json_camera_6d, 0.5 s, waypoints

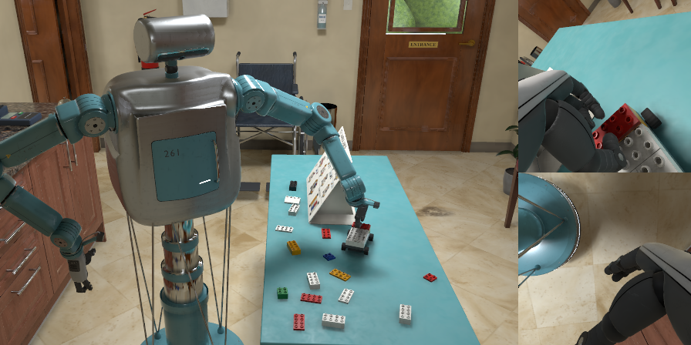R -541 312 1638, 3 17 99, -8 98 -17, 96, tips 15 -12 123, 21 106 124, 4 106 125. L 371 191 1871, 0 92 40, -40 37 -84, 13, tips 17 -27 106, 17 -67 107, 6 -43 74. Base. Camera 1707, 0 -92 -40
{"right": {"position": [-0.541, 0.312, 1.638], "rotation": [0.996, 0.076, -0.046, -0.083, 0.983, -0.166], "gripper": 0.096, "thumb": [0.015, -0.012, 0.123], "index": [0.021, 0.106, 0.124], "middle": [0.004, 0.106, 0.125]}, "left": {"position": [0.371, 0.191, 1.871], "rotation": [0.915, 0.162, -0.369, -0.403, 0.368, -0.838], "gripper": 0.013, "thumb": [0.017, -0.027, 0.106], "index": [0.017, -0.067, 0.107], "middle": [0.006, -0.043, 0.074]}, "base": [0.000, 0.000, 0.000]}

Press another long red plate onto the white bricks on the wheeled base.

{"right": {"position": [-0.541, 0.312, 1.638], "rotation": [0.996, 0.076, -0.046, -0.083, 0.983, -0.166], "gripper": 0.096, "thumb": [0.015, -0.012, 0.123], "index": [0.021, 0.106, 0.124], "middle": [0.004, 0.106, 0.125]}, "left": {"position": [0.326, 0.151, 1.882], "rotation": [0.882, 0.182, -0.435, -0.472, 0.355, -0.807], "gripper": 0.014, "thumb": [0.017, -0.027, 0.106], "index": [0.017, -0.067, 0.107], "middle": [0.006, -0.043, 0.074]}, "base": [0.000, 0.000, 0.000]}
